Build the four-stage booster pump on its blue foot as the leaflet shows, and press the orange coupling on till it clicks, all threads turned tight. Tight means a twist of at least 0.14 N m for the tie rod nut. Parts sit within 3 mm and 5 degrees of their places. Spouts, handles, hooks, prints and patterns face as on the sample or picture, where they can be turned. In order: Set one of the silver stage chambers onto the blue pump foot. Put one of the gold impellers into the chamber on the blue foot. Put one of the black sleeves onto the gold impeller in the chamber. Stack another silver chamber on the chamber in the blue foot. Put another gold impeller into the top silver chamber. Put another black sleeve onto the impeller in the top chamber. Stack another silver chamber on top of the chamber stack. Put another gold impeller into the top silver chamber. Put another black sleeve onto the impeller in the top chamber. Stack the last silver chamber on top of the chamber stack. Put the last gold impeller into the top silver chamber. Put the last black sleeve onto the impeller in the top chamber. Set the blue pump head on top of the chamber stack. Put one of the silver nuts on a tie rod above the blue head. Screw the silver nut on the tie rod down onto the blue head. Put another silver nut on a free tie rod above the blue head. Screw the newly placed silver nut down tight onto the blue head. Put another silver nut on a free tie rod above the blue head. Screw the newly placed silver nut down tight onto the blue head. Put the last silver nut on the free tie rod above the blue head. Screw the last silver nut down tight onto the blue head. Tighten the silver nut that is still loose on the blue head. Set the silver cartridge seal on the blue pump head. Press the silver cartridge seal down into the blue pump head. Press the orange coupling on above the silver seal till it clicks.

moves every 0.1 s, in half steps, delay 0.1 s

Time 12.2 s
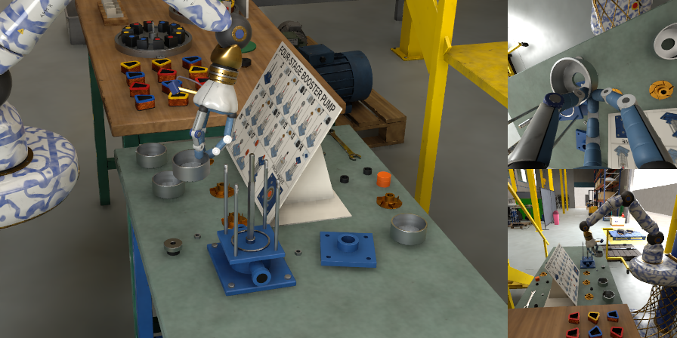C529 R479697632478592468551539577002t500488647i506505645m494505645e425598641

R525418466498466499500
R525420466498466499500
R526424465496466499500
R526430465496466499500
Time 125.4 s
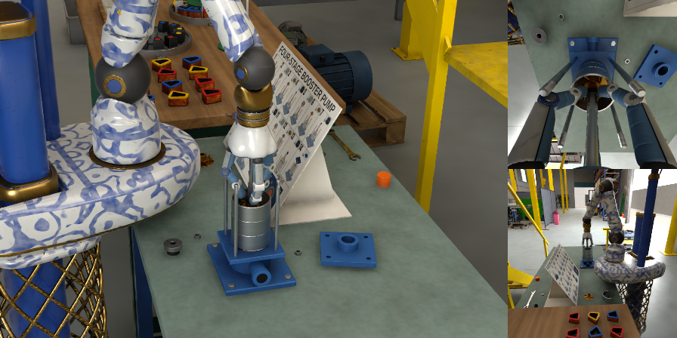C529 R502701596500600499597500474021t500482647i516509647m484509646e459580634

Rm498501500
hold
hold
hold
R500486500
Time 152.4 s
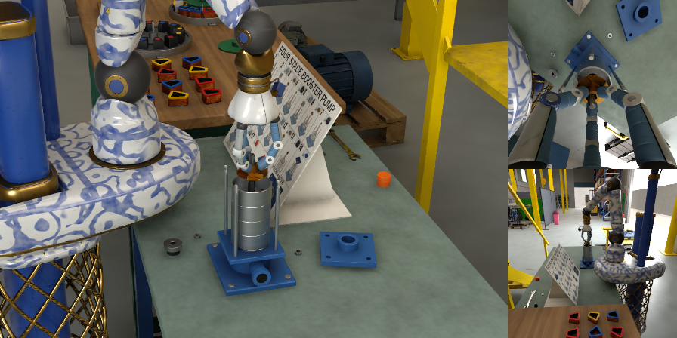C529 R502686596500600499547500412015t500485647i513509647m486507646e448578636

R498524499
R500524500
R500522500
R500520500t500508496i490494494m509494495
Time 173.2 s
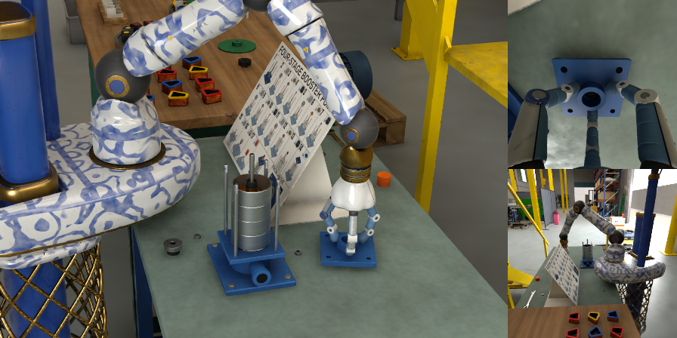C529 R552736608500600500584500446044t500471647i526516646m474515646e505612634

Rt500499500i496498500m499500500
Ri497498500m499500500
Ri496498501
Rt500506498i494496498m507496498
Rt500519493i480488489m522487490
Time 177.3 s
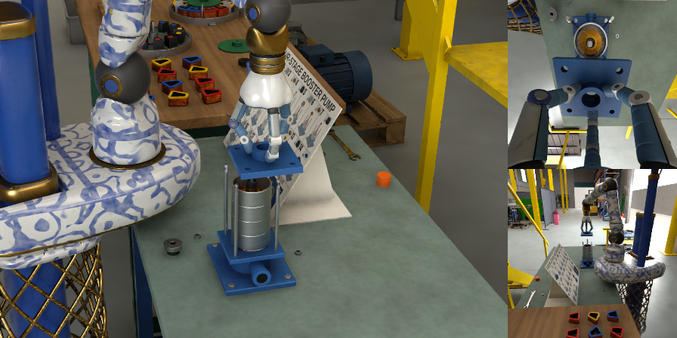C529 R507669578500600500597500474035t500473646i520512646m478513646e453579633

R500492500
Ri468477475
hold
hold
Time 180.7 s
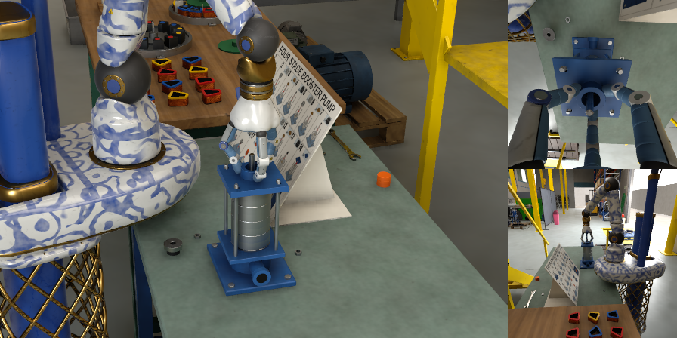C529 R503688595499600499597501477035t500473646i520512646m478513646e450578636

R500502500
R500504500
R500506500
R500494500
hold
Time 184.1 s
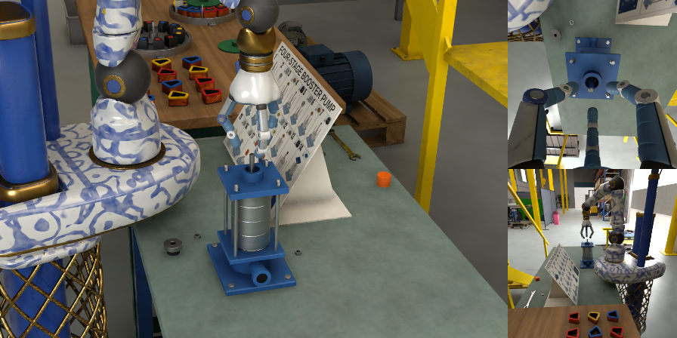C529 R502674595499600499597501477047t500468647i527516646m473516646e442577638

Rm499500500
hold
Rt500499500
Rt500493502i506504502m494503502
Rt500477504i520512504m480511504
Rt500465503i534520502m466519503
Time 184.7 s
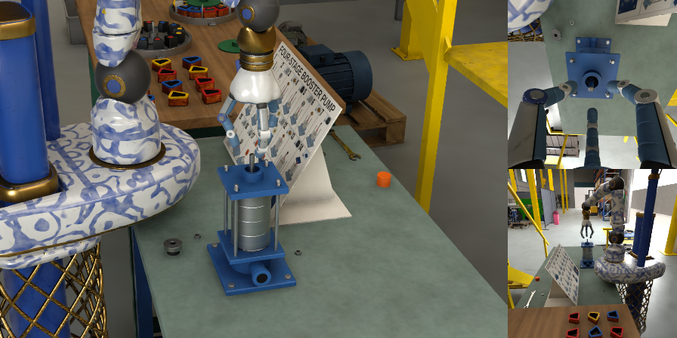C529 R502674595499600499597501477056t500463648i531518648m469518648e442577638

Rt500461498i536521497m464521498
Rt500473496
Rt500485496
Rt500494498
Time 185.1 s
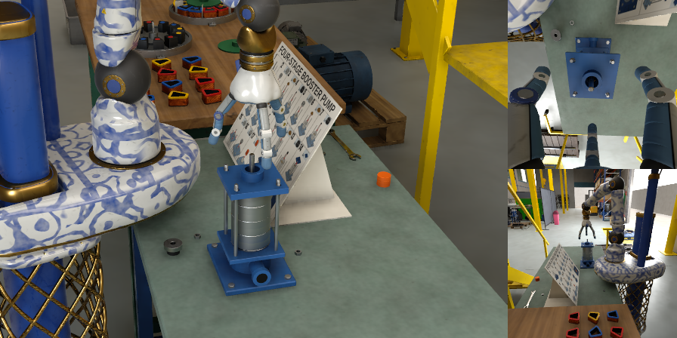C529 R502674595499600499597501477141t500421648i568540647m432539648e442577638

Rt500498499
hold
R502498501t500504500i498498500m502499500
R505490508500498500500t500506501i494497502m505497502
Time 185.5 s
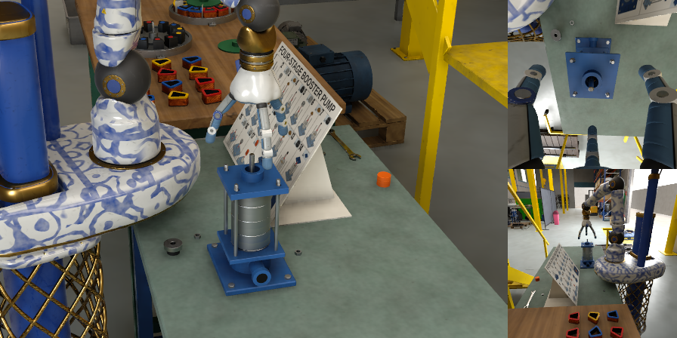C529 R502674595499600499597501477142t500418647i570541646m430541647e442577638

R510484520500496500500t500514503i482490505m517490505
R520486544500494500500t500503500i497498500m502499500
R533490567500490500500t500505499i497498498m503498498
R542492583500486500500t500505498i498498497m502499496
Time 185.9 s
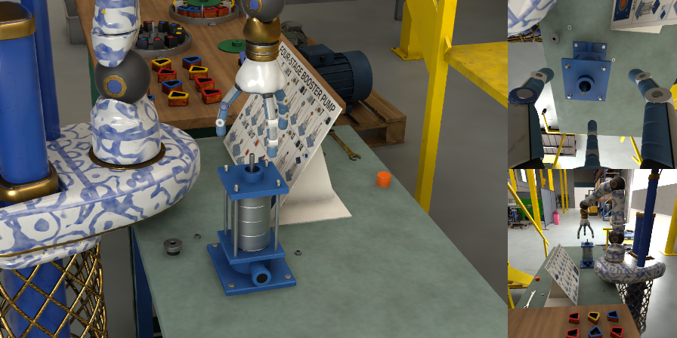C529 R506671602499600499598501480126t500428648i560535649m439535650e441577638

R544490590502486501500t500508499i494496498m505497498
R545490593502486501500t500508499i492495499m508496499
R545490593503486499500t500508500i490495500m510495500
R545492593503486499500t500507500i489494500m510494500
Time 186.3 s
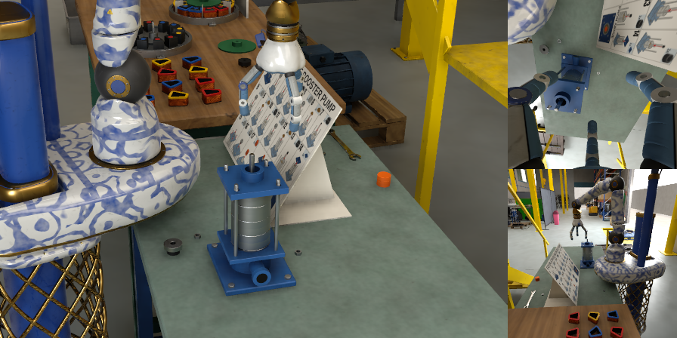C529 R516669623499600498600501491109t500437647i554531646m445532647e442577640

R545490593502484501500t500506500i489494500m510494500
R548490592502484501500t500506500i490494500m510494500
R548490592503486499500t500506500i490494496m510494499
R545490593503486499500t500507500i490494492m510494495
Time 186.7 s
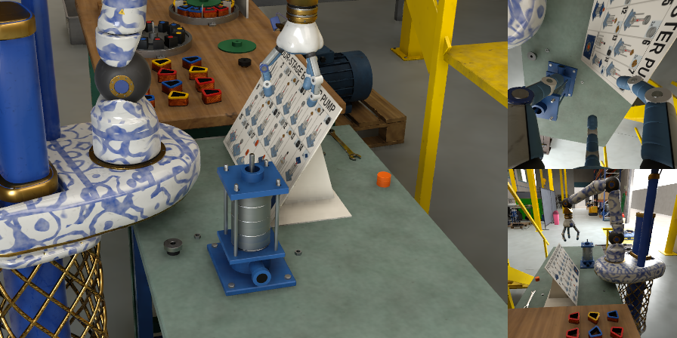C529 R526667643498600499600502503085t500445647i541524647m457525647e449578642

R545490593501486498500t500508500i489494488m510494490
R545492593501486498500t500510498i490494490m511494488
R545492593503486499500t500512493i490495494m510494491
R546490591503486499500t500512489i491495497m509495495
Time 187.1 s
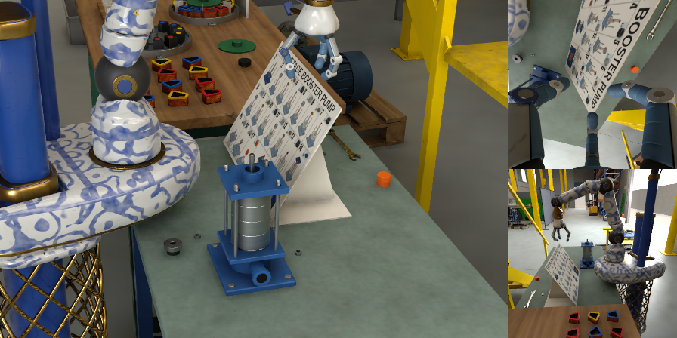C529 R536665664499600499599501513057t500456646i527516634m471517636e459580647

R548490592503484499500t500512488i494497499m509495498
R547492594503484499500t500510492i495497499m505497499
R546492591501486498500t500508497i496497500m505497500
R546490591501486498500t500506499m504498500
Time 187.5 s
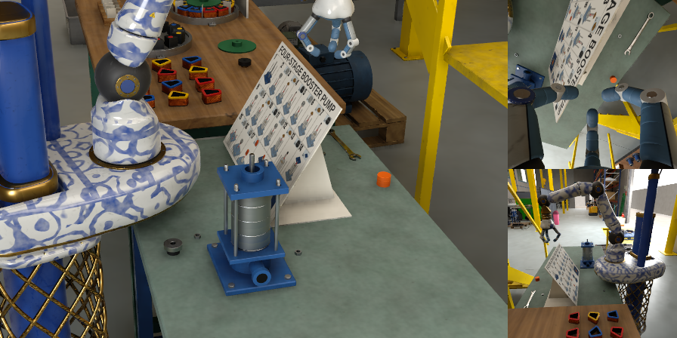C529 R546663685499600499597501524034t500471633i519512633m480512633e471585654

R545492593503486499500t500505500
R543500592503486499500t500504500
R542508590501486498500t500503499i497499498m502498498
R536528583501486498500t500508496i490494493m510494493
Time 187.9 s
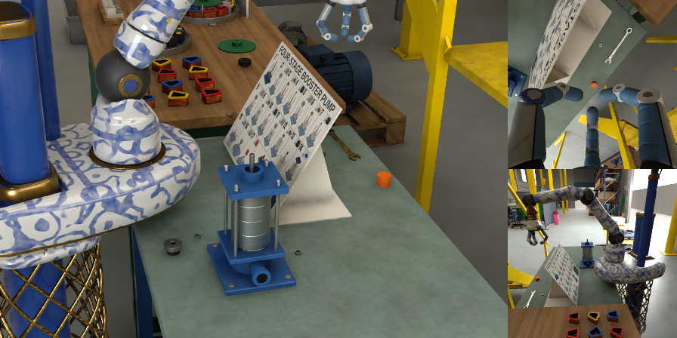C529 R556662705499600499594501535025t500477633i517510633m483510633e484595664

R527548573503488499500t500502500i500501500m499500500
R513566553503490499500t500502499i498499499m502499499
R500580534501494498500t500499502i505503503m495503503
R490586516m497502502
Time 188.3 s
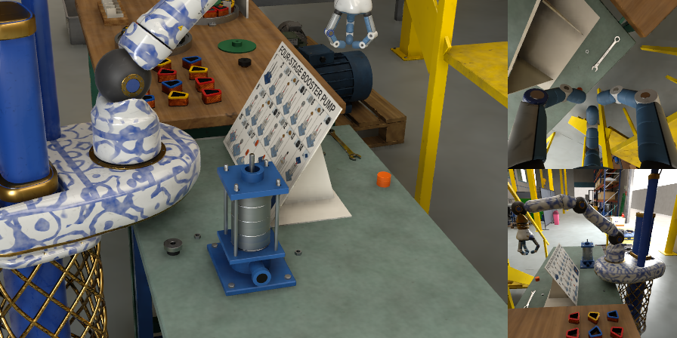C529 R560674720499600500591501542018t500481631i513508630m486508630e493607674

R484586503501498498500
R482582498i502501501
R481582495
R481584495
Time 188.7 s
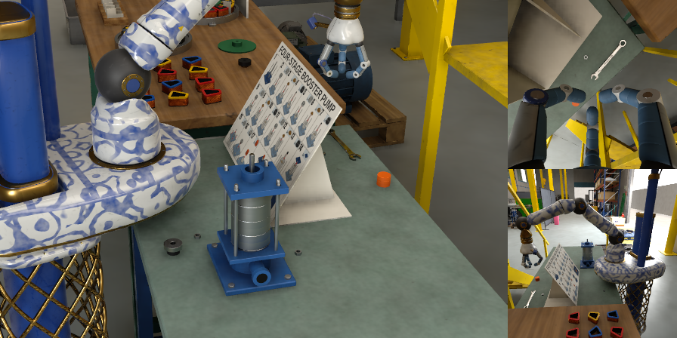C529 R557693721500600499590500544022t500481632i517510632m484510632e494608675

R481582493
R481582493
R481584493
R481584495
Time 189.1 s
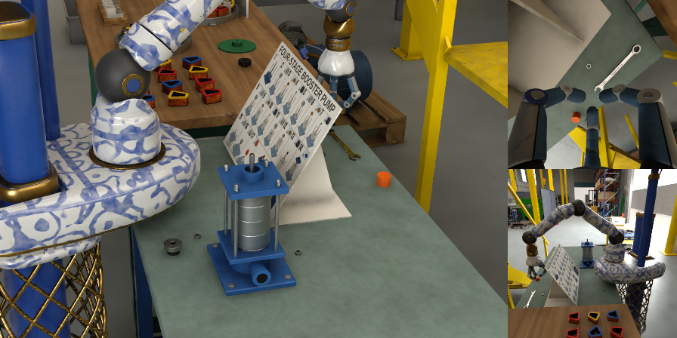C529 R553712719500600500590500544023t500481632i517510632m483510632e495610677

R481580495
R483574494
R485566495e516524504
R488546498
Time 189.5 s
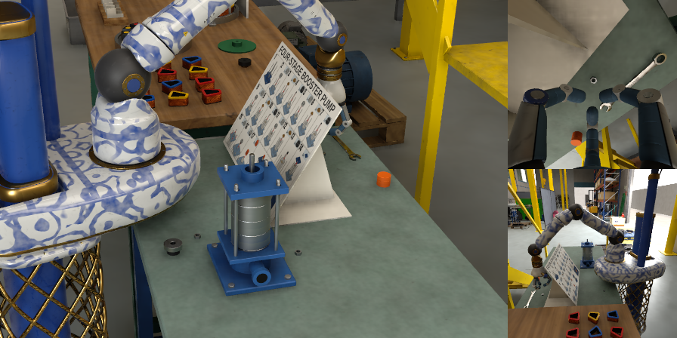C529 R549729718500600500590500544023t500481632i517510632m483510632e498616679

R492528497
R496514499
hold
hold
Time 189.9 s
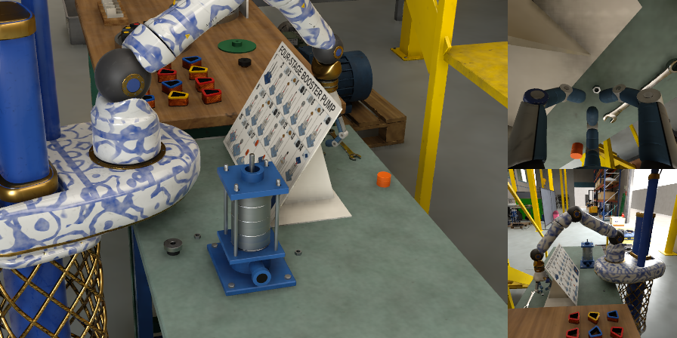C529 R548735718500600500590500544023t500481632i517510632m483510632e500619680

hold
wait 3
R502502501500504500500
R502506501500510500500
R503512503500514500500
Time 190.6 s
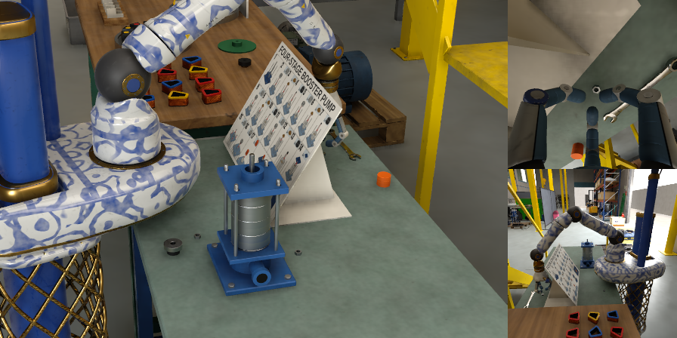C529 R548736718500600500591500542023t500481632i517510632m483510632e500619680

R504516506500518500500
R504520506500518500500
R502524505500514500500
R503522503500508500500
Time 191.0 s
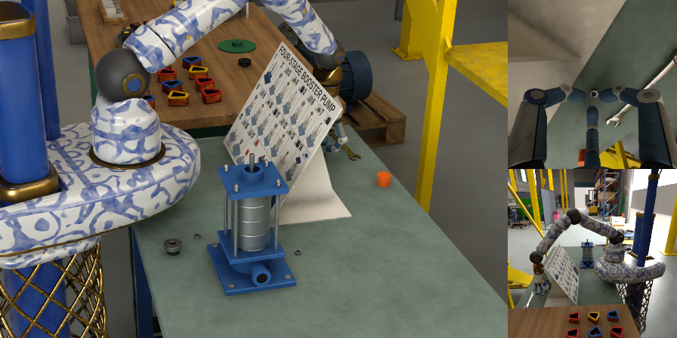C529 R549740719500600500595500530023t500481632i517510632m483510632e501622682

R502518501
hold
R499502497
hold
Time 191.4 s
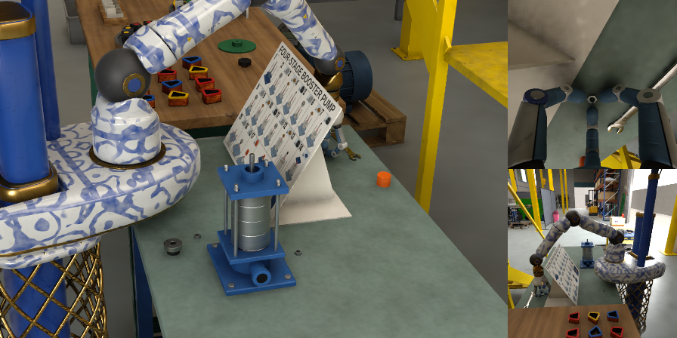C529 R549743719500600500596500528023t500481632i517510632m483510632e502625683

R500500500
hold
R500502500
R500504500
R500506500
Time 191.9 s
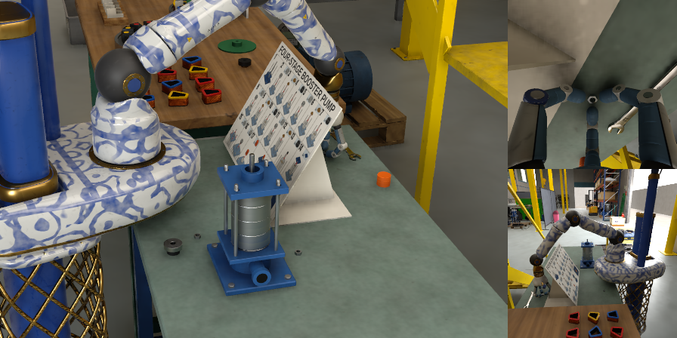C529 R549743719500600500596500528023t500481632i517510632m483510632e502625683

R500506500
R501506498
R500500500
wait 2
Ri500500501
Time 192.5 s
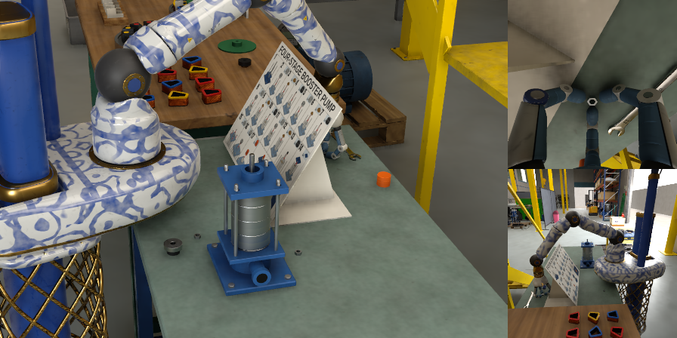C529 R549744719500600500596500528023t500481632i517510632m483510632e502626683

hold
Rm499500501
Rt500502500i499499500m501499500
R499500497t500505500i496498500m504498500
hold
Rt500504500i496498500m504498500
Rt500504500i496498500m504498500
Rt500504500i496498500m504498500
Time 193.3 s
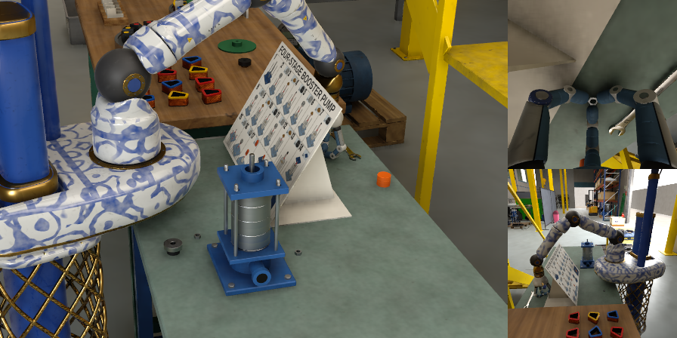C529 R549744719500600500596500528014t500486632i513508632m487508632e502626683

Rt500501500i496497500m504498500
Rt500500499i498499498m502499498
Rt500502497i496497496m504497496
Rt500504497i495498496m504497496
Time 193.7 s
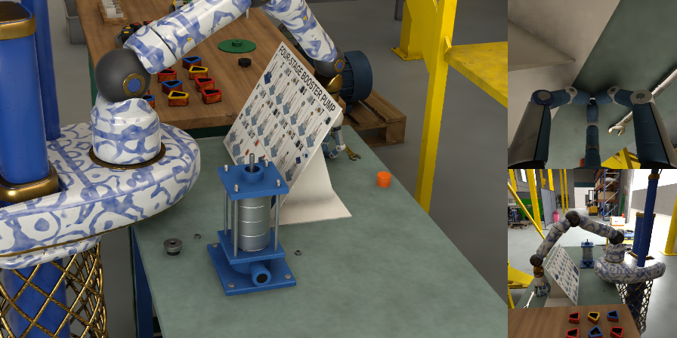C529 R549744719500600500596500528010t500487633i511506633m489506633e502625683

Ri496498497
hold
Rt500502499
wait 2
R502484501
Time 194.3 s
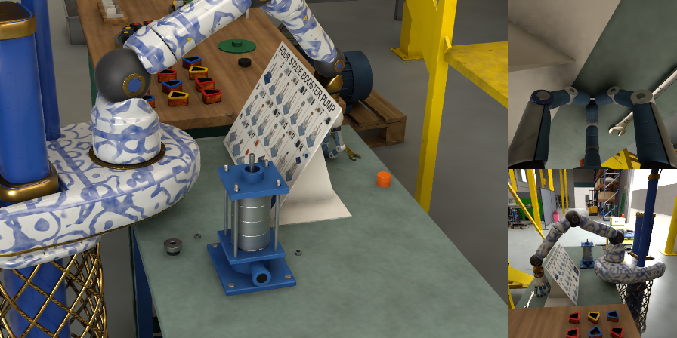C529 R549744719500600500596500528009t500488632i511506632m489506632e502626683

R504464501
R512440502
R521420506
R531408503
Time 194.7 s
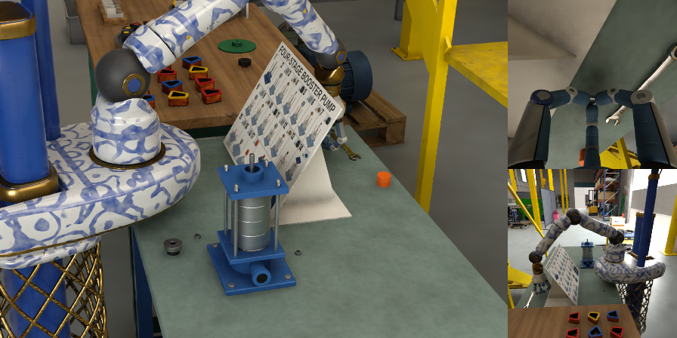C529 R550736720500600500596500528008t500488632i510506631m490505631e500622682

R536402496
R532402477
R524406458500500500500
R517414440
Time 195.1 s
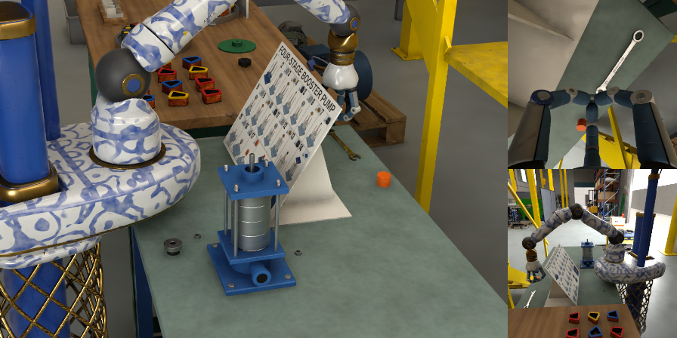C529 R557716718500600500596500528008t500488632i510506631m490505631e498614677

R514420431
R512422426
R510424425
R509428422
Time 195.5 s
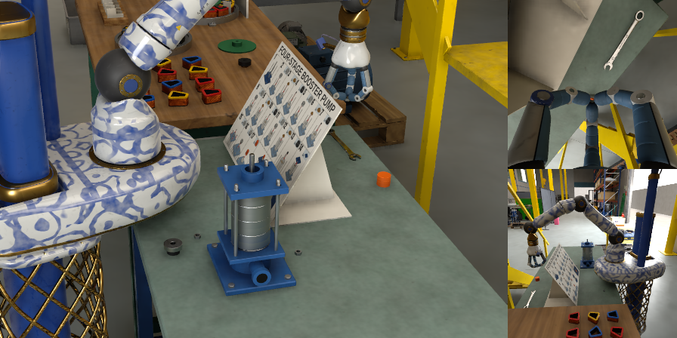C529 R560697703500600500596500528008t500488632i510506631m490505631e494604667

R506430419
R502438413
R499446408
R497454403
